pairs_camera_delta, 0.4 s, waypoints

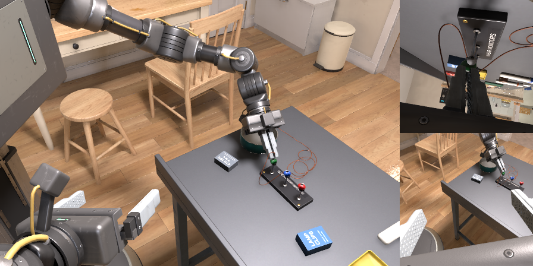R -122 95 482, 26 -24 94, 96 -6 -28, 110. L 207 61 975, 25 95 -17, 94 -21 25, 5. Camera 778, 0 -75 -67

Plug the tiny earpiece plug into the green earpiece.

R: position x=+0 y=-1 z=+0 | L: position x=+0 y=+0 z=+1 rotation rx=+0.3 ry=-0.1 rz=+0.1 grip=+13
